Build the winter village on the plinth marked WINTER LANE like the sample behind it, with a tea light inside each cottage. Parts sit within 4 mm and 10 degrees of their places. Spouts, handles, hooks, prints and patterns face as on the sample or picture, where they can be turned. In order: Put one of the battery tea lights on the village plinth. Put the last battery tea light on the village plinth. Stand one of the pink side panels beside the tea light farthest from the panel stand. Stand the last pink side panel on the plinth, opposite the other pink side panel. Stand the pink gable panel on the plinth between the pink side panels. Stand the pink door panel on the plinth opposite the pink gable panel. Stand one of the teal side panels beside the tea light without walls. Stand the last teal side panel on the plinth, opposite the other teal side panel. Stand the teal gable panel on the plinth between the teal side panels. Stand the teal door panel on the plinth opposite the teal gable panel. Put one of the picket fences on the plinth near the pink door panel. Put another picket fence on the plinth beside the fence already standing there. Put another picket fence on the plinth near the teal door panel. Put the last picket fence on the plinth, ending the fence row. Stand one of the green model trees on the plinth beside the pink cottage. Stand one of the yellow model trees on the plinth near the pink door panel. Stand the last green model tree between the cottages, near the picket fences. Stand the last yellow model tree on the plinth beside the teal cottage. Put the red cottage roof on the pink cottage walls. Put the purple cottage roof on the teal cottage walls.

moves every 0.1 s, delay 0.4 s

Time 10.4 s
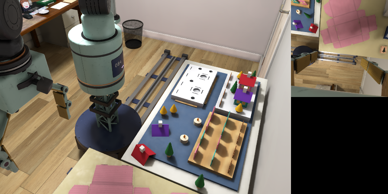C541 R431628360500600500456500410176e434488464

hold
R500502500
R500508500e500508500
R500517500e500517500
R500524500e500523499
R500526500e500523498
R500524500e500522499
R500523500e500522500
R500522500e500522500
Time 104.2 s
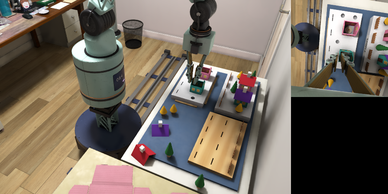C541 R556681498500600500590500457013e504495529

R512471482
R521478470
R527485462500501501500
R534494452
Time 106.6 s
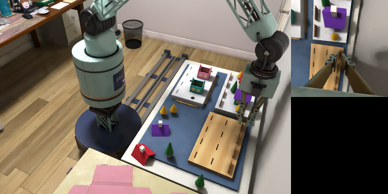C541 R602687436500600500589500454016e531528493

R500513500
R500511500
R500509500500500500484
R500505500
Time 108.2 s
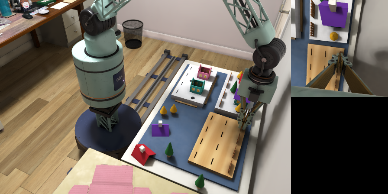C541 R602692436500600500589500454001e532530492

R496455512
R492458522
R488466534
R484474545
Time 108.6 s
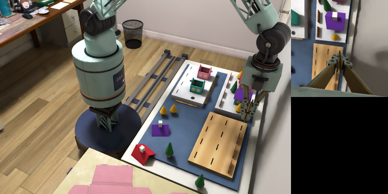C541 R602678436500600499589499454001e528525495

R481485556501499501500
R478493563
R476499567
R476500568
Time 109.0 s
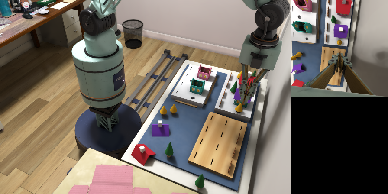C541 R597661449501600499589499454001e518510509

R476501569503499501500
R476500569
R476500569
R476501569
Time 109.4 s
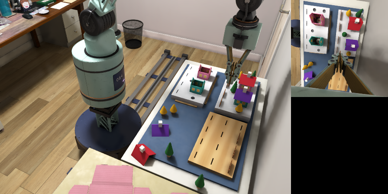C541 R588659472501600497589498455001e511501521

R476504568503499502500
R476508567
R478519565
R479528561
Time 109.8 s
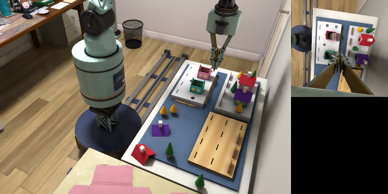C541 R578659501502600498589498455001e502492536

R482537552
R485540542503499501500
R491540528
R494537517
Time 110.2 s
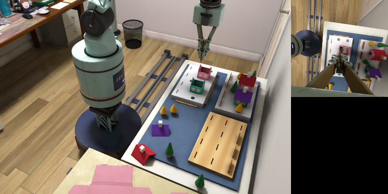C541 R568664527501600497590498456001e497488549

R497529507
R499520502
R499509500
hold
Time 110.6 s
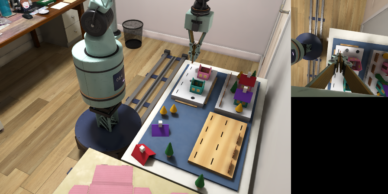C541 R563680543500600498590500457001e506491555

hold
hold
R500502500
R500504500
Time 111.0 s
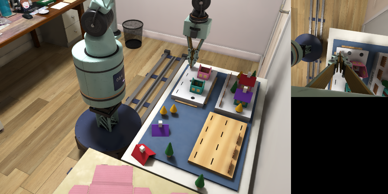C541 R562687544500600500590500457001e514495553

R500505500
R500504500
R501504500
R501505500
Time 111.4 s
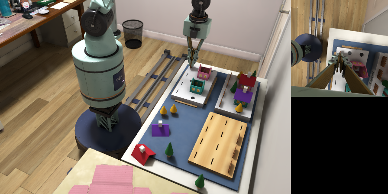C541 R562687544500600500590500457001e514495553

R500506500
R500506500
R500506500
R500505500
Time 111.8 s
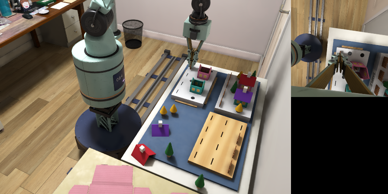C541 R562689544500600500590500457001e516497553

R500505500
R500507500
hold
hold
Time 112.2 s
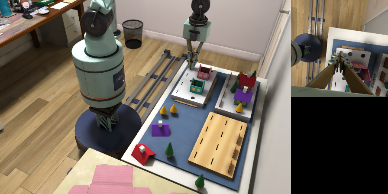C541 R562691544499600500590500457001e518498553

R500504500500500500510
R500501500500500500507
hold
hold
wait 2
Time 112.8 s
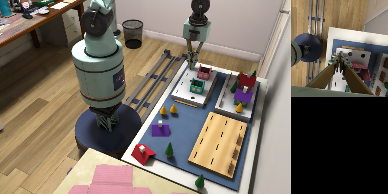C541 R562691544500600500590500457001e518498553

hold
hold
R500494500
R500487499500500500503
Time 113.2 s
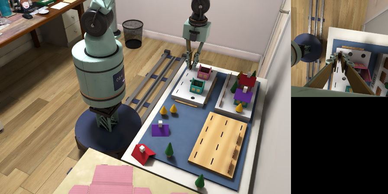C541 R562691544500600500590500457013e518498553

R500477499
R501470496
R503464489
R505463479
R508466467
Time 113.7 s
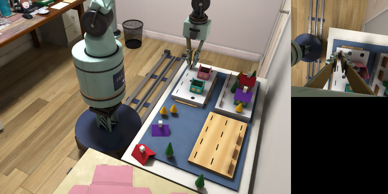C541 R562688544500600500590500457013e516496553

R510470456
R513479445500501500500
R514488439
R515496434
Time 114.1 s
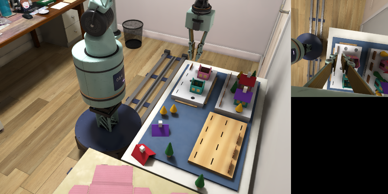C541 R564673538500600500590500457016e503490553

R516499432
R516501431
R516502431497501500500
R516502431
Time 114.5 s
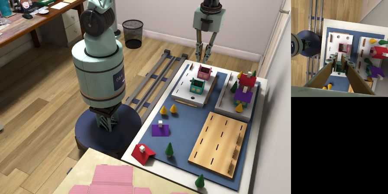C541 R569665515500600502590501456016e499489544

R516502431
R516501430
R516502430
R516503431497501500500
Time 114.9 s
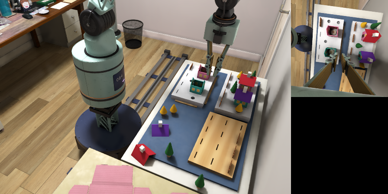C541 R576665488500600502590501456016e504495530

R516506431
R516513433498501499500
R515522436
R513531443
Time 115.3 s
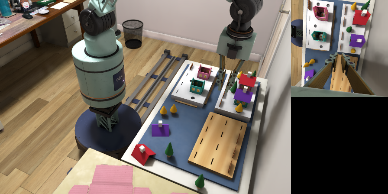C541 R583665460499600502590502456016e510503514

R511536453
R508536465
R506534476
R503527487
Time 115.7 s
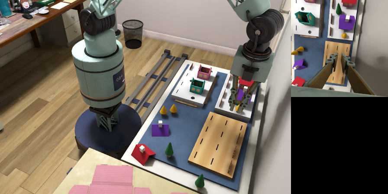C541 R590672431499600503589502454016e520520493

R501519494
R500510499
hold
hold
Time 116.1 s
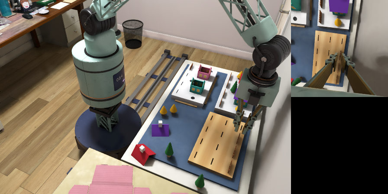C541 R593684420499600502589502454016e524529485

hold
R500503499
R500507499
R500512499
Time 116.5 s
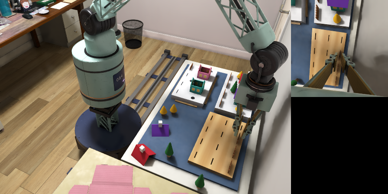C541 R593687419500600501589500454016e525531483

R500514500
R500512500
R500509500499500500484
R500505500
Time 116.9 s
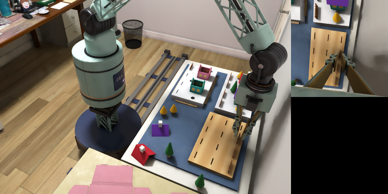C541 R593689419500600500589500454016e526532483

R500503501
hold
hold
hold
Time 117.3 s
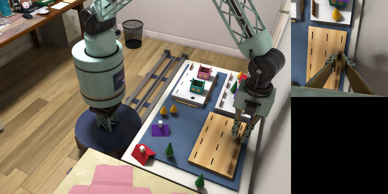C541 R593694419500600500589500454015e527534482

hold
R500494500
R500486500
R499474504
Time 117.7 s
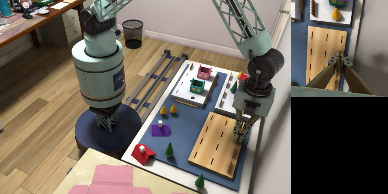C541 R593694419500600500589500454001e527534482

R497467510
R493460522
R489458534
R484462547
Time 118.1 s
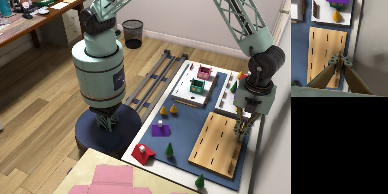C541 R593689420500600499589499454001e525531484

R481468557
R478478564
R477488568503499502500
R476496570
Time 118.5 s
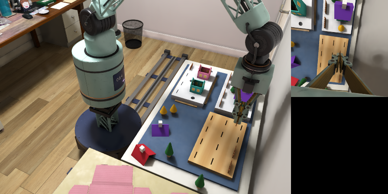C541 R589674430501600498589498454001e520521492

R476499571
R476500571
R476500570
R476500570503499501500
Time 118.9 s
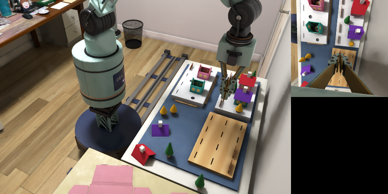C541 R580666456501600498589498455001e510505510

R476501570
R477507569
R478514567503499502500
R480524560
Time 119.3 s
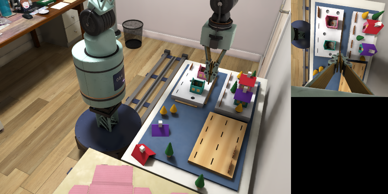C541 R570666485501600498589498455001e503495526

R482531552
R486535539
R491534528
R495528515
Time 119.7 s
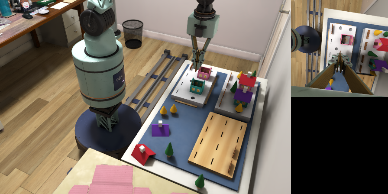C541 R559671515500600497590498456001e498489543

R498520506
R499510501
hold
hold
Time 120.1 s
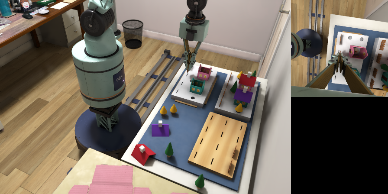C541 R555683527500600499590500457001e505492545

hold
R500502500
R500503500
R501504500
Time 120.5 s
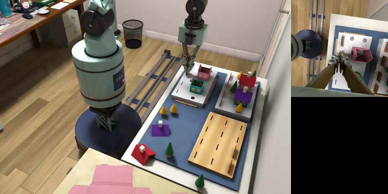C541 R555687528500600500590500456001e510495543

R500504500
R500505500
R500505500
R500505500
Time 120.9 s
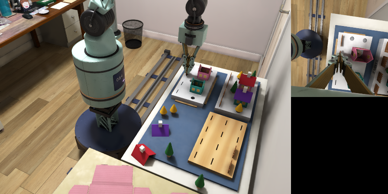C541 R555688528500600500590500457001e510495543

R500506500
R500506500
R500506500
R500506500
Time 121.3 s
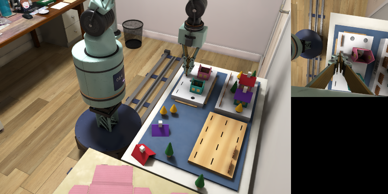C541 R555690528500600500590500456001e512496543

R500507500500500499500
hold
hold
R500504500501500501510
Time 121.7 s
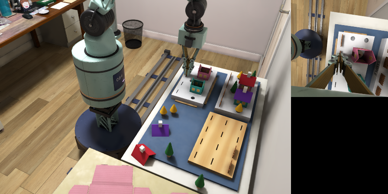C541 R555691528500600500590500456001e514497542

R500501500500500500507
hold
R500500500
hold
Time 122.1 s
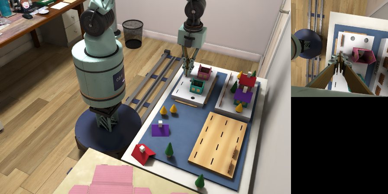C541 R555691528500600500590500456001e513497542

hold
hold
hold
R500494500
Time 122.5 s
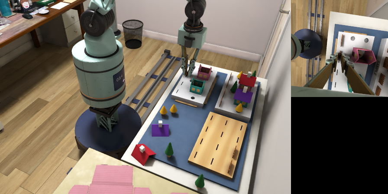C541 R555691528500600499590499456013e513497542

R500487499500499500503
R501476496
R503469490
R505465479501501501500
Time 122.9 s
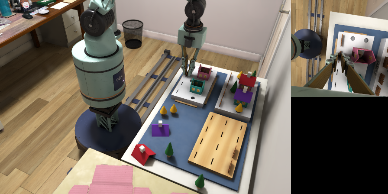C541 R555691528501600499590499456013e513497542

R508465466
R511470452
R512477443
R515488434
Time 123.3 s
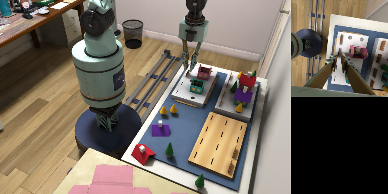C541 R555680525501600499590499457016e505492544

R516496430
R516500428498501500500
R516501428
R516501427
